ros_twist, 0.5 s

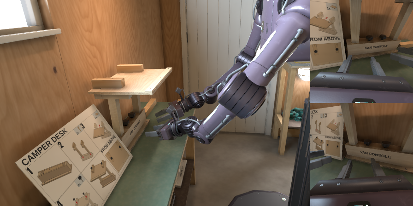R 581 -69 123, 89 34 -31, 36 -93 1, 52. L 580 69 123, 89 -34 -31, -36 -93 0, 52. Base. Camera 321 919 609, 25 -90 -37, -97 -23 -9

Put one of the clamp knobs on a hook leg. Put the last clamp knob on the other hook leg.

right_twist: {linear: {x: 0.000, y: -0.002, z: 0.000}, angular: {x: 0.00, y: 0.00, z: 0.00}}
right_gripper: {position: 0.052}
left_twist: {linear: {x: 0.000, y: -0.002, z: 0.000}, angular: {x: 0.00, y: 0.00, z: 0.00}}
left_gripper: {position: 0.052}
cmd_vel: {linear: {x: 0.184, y: -0.094}, angular: {z: -0.075}}
